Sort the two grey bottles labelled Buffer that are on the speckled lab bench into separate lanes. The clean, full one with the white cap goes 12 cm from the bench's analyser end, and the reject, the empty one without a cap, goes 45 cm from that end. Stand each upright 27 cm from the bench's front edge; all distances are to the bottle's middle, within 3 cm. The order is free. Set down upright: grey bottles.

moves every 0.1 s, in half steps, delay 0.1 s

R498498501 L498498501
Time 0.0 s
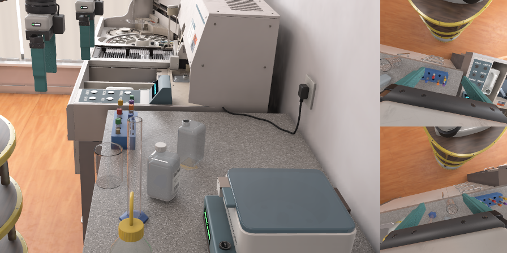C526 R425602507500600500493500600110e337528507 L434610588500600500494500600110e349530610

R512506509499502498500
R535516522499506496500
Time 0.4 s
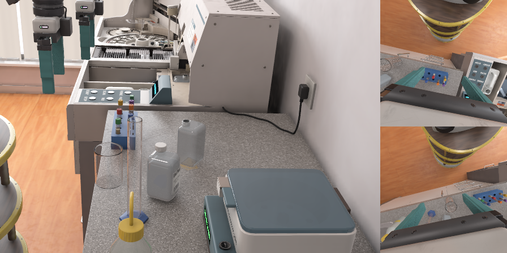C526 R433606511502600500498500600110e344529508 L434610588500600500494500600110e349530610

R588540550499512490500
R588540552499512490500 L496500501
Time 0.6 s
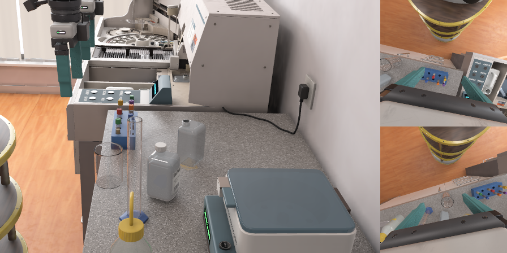C526 R443610516505600499502501600110e352530509 L434610588500600500494500600110e349530610

R588540552500514487500
R590540551500514487500
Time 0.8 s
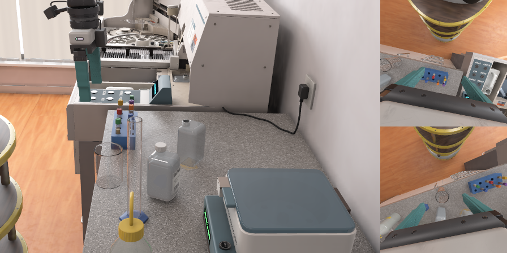C526 R450614521507600498506501600110e356531510 L434611588500600500494500600110e349530610

R590538551499514490500
R590538551499514490500
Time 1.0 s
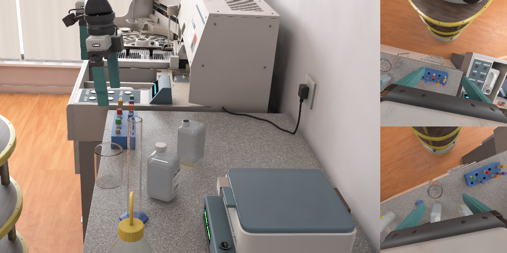C526 R463619528512599497513501599110e369535514 L434611588500600500494500600110e349530610

R590540551498512488500
R589540549500512487500
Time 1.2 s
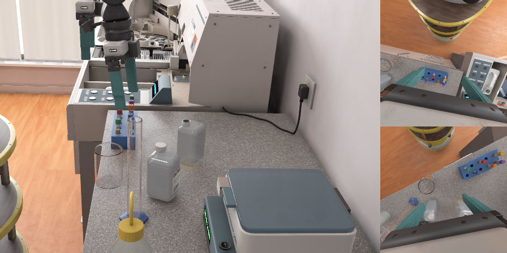C526 R473624533515599495518502598110e378539517 L434611588500600500494500600110e349530610

R589538549500514487500
R591538548498514488500
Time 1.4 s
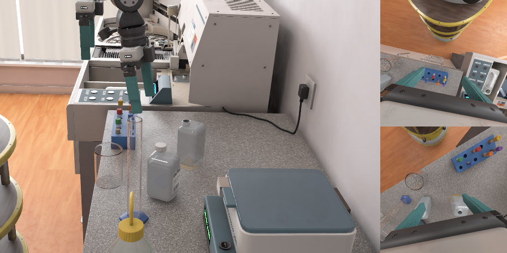C526 R480627537518598495522501598110e382541519 L434611588500600500494500600110e349530610

R584536547499512490500
R574532542499512490500
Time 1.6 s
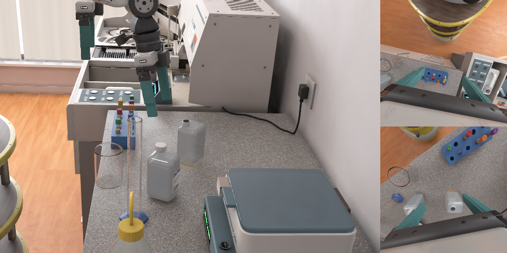C526 R490632543521598493527501596110e390546524 L434611588500600500494500600110e349530610

R550520527499508492500
R520508510
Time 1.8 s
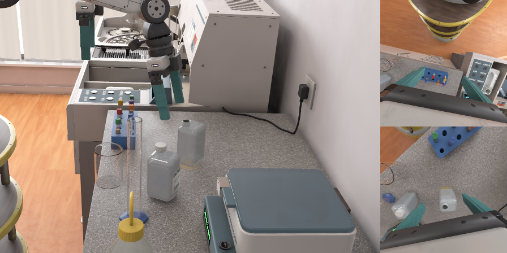C526 R498635547523597492531501595110e397552529 L434611588500600500494500600110e349530610

hold
R497498499 L497498499
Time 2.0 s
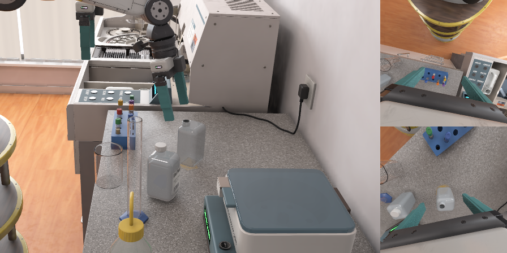C526 R499636548524597492531500595110e398554530 L434610588500600500494500600110e349530610

hold
hold
hold
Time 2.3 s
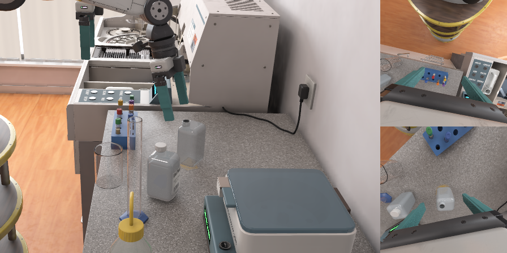C526 R499636548525597492531500595110e398553530 L434610588500600500494500600110e349530610

R496496499
hold
hold
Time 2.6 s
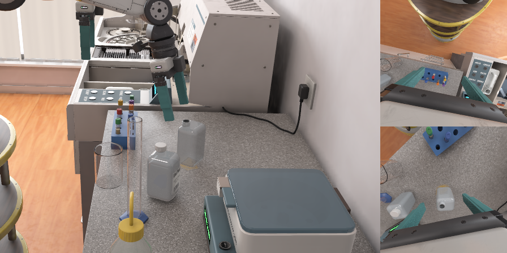C526 R499635548525597492531500595110e398553530 L434610588500600500494500600110e349530610

R499502498500502500500
R509520497500508500500
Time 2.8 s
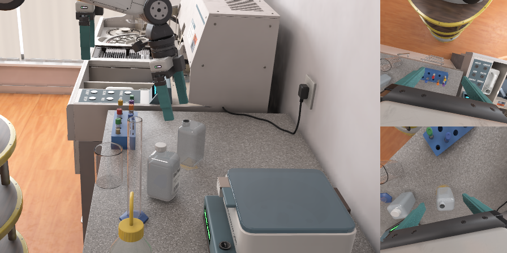C526 R499635548525597492531500595110e398553530 L434610588500600500494500600110e349530610

R520540495500516500500
R527558493500522500500
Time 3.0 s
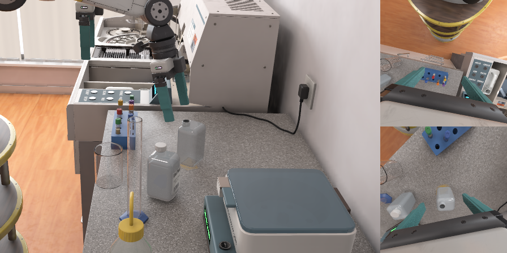C526 R501638547524597491535500594110e401556531 L434610588500600500494500600110e349530610

R532566489500524500500
R534566484500516500500
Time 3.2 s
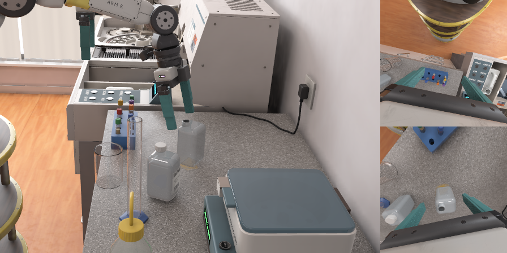C526 R504645546523597489543500590110e406562534 L434610588500600500494500600110e349530610

R532560482
R524546483
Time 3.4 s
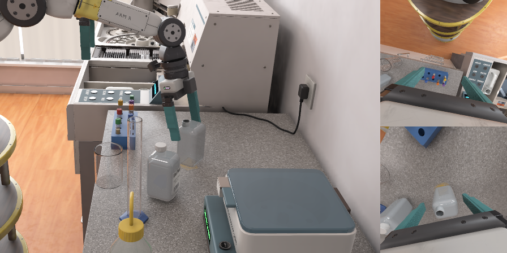C526 R507651545522597488547501588110e408565534 L434610588500600500494500600110e349530610

R515530488
R507514495
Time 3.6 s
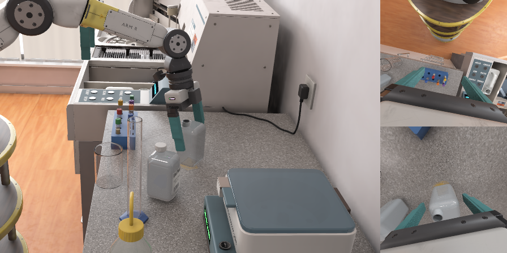C526 R510657543522597488548501588110e411569534 L434610588500600500494500600110e349530610

hold
hold
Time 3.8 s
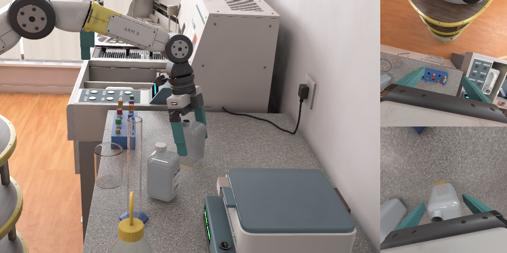C526 R512659543522597488548500588110e412570534 L434610588500600500494500600110e349530610

R497498499499500498460
R497498499499500498460
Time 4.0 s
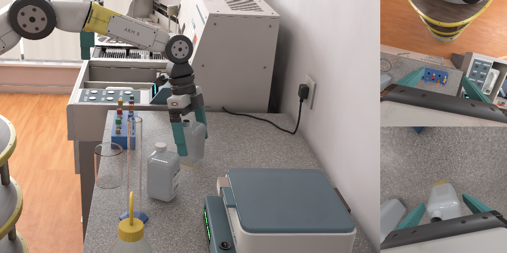C526 R512659543522597488548500588110e412570534 L434610588500600500494500600110e349530610

R498498501500500500460
hold
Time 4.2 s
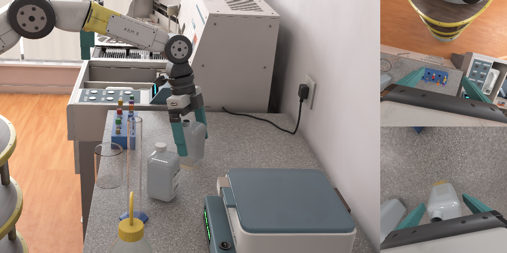C526 R512659543523597487548500588110e412570534 L434610588500600500494500600110e349530610

hold
R497498499500500500474
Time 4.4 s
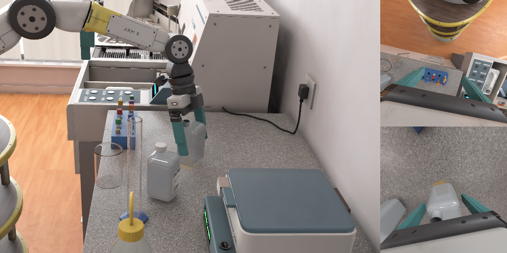C526 R512659543523597487548500588093e412570534 L434610588500600500494500600110e349530610

hold
hold
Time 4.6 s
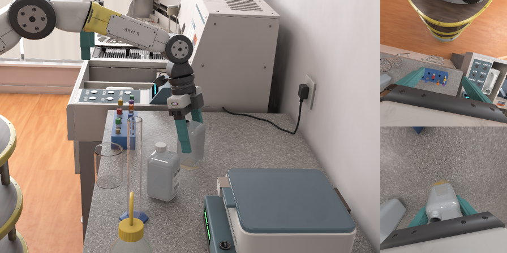C526 R512659543522597487548500588070e412570534 L434610588500600500494500600110e349530610

hold
R496498499500500500496
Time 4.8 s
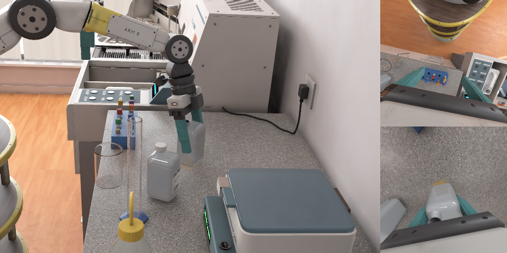C526 R512659543522597487548500588070e412570534 L434610588500600500494500600110e349530610

hold
hold
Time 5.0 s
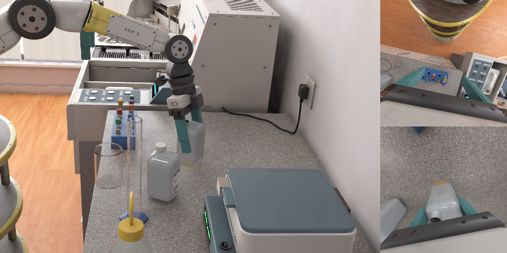C526 R511659543522597487548500588070e412570534 L434610588500600500494500600110e349530610

hold
R498480501
R498464501
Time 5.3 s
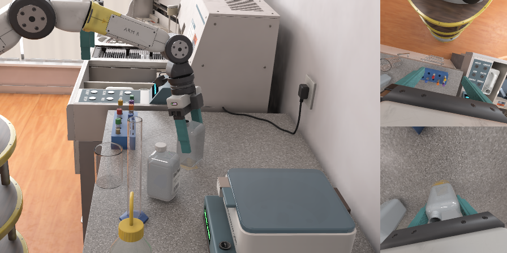C526 R512657543522597487548501588070e412570534 L434610588500600500494500600110e349530610

R498456501
R497462499
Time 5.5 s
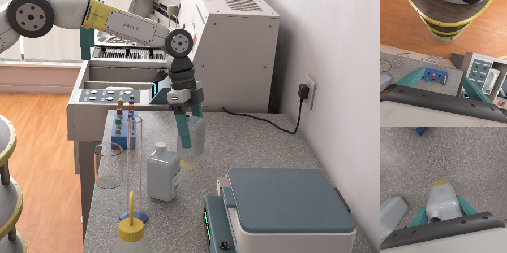C526 R512653543522597487548500588070e411569534 L434610588500600500494500600110e349530610

R497474499
hold
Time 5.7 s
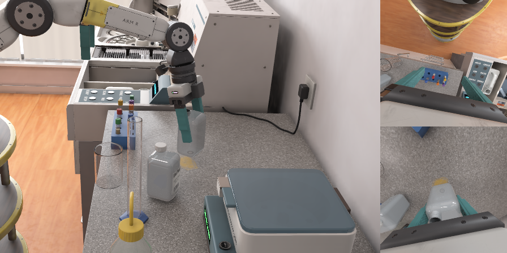C526 R512650543522597487548500588070e411568533 L434610588500600500494500600110e349530610

hold
hold
R500496489500492500500
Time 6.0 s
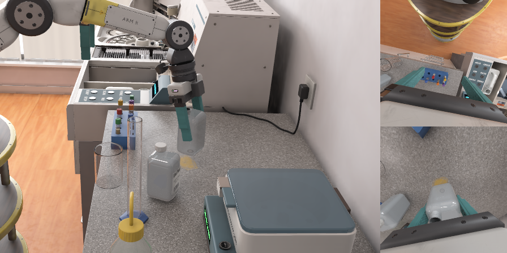C526 R512650543522597487548501588070e411568533 L434610588500600500494500600110e349530610

R506494475500484500500
R509492461502478499500
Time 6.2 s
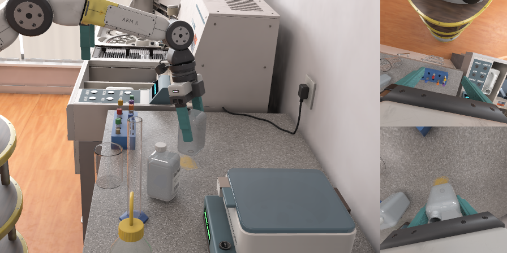C526 R512649541523597488544501590070e411568533 L434610588500600500494500600110e349530610

R512492451502472499500
R514492444499468498500
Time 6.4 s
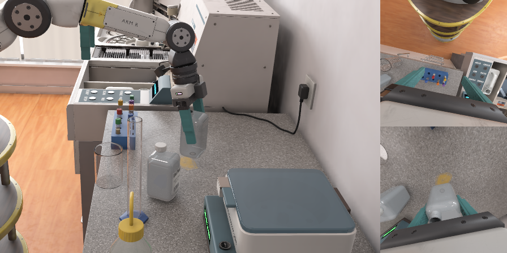C526 R514649535524597492533500595070e411568527 L434610588500600500494500600110e349530610

R516494443499466498500
R514498444500466500500
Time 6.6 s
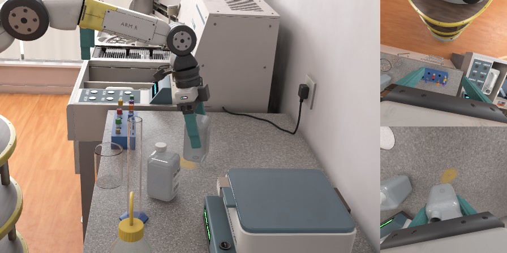C526 R516648529526597495520500598070e412568522 L434610588500600500494500600110e349530610

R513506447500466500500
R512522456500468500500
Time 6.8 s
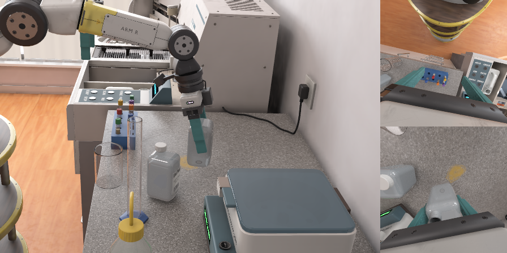C526 R517648524526597497510500599070e412569519 L434610588500600500494500600110e349530610

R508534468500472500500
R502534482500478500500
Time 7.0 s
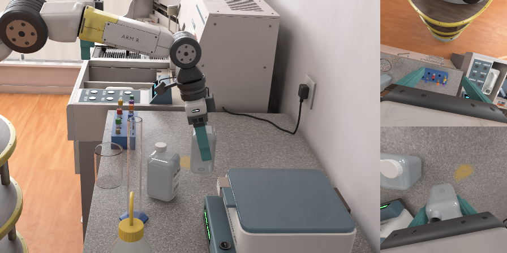C526 R519652520525597500499500600070e414572515 L434610588500600500494500600110e349530610

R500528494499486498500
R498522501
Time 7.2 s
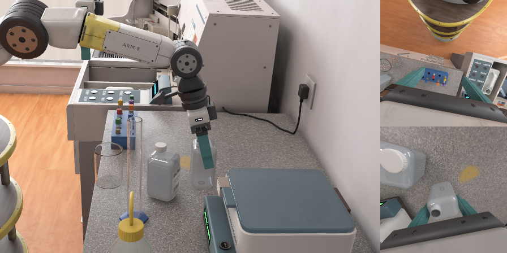C526 R520656518526597502490500600070e415574511 L434610588500600500494500600110e349530610

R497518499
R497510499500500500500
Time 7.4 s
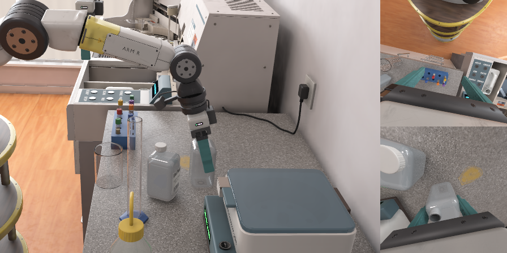C526 R520658518526596503490500599070e415574511 L434610588500600500494500600110e349530610

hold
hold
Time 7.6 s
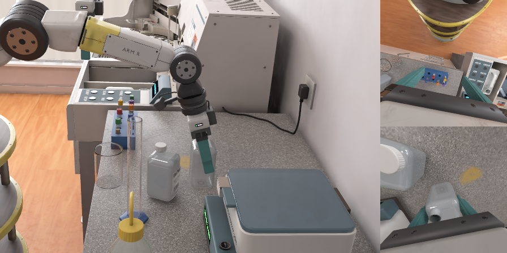C526 R519658518526597503490500599070e415575511 L434610588500600500494500600110e349530610

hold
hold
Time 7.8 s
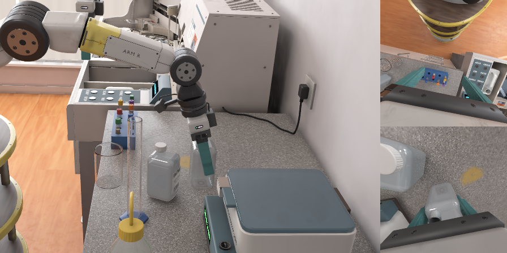C526 R519659518526597503490500599070e415575511 L434610588500600500494500600110e349530610

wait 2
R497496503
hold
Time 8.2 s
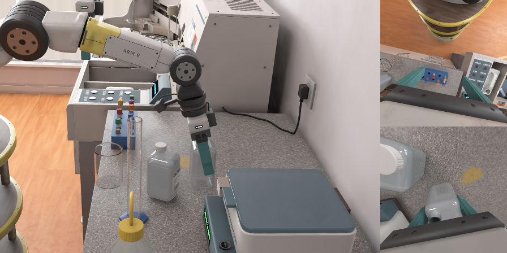C526 R519659518526597502490500599070e415575511 L434610588500600500494500600110e349530610

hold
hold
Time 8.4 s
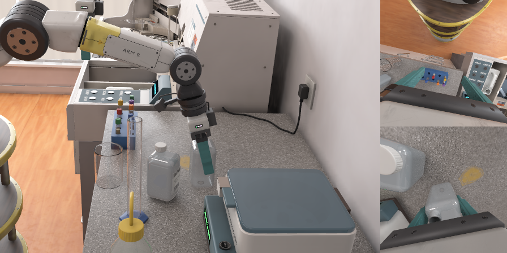C526 R519659519526597502490500599070e415575511 L434610588500600500494500600110e349530610

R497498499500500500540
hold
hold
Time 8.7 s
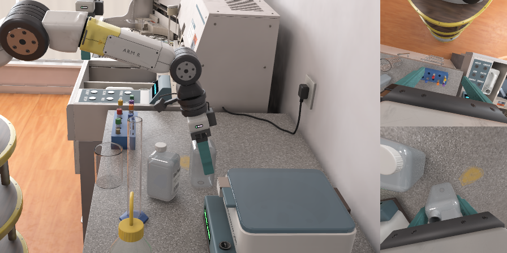C526 R519659518526597502490500599070e415575511 L434610588500600500494500600110e349530610

hold
hold
